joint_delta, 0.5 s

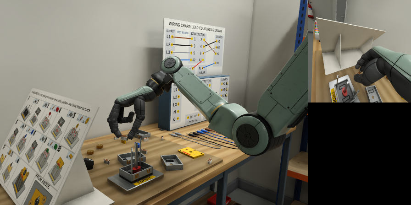R joints -15 24 95 43 -96 -28, 562 308 156, -25 24 -94, 45 89 11, 19, tips 20 37 149, 31 73 150, 8 76 150, -13 49 77. Torso joints 707. Base. Camera -166 519 399, 90 -38 -19, -39 -92 2

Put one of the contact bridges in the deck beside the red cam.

R462400705387528715498t500502500i500500499m500498499r500500500
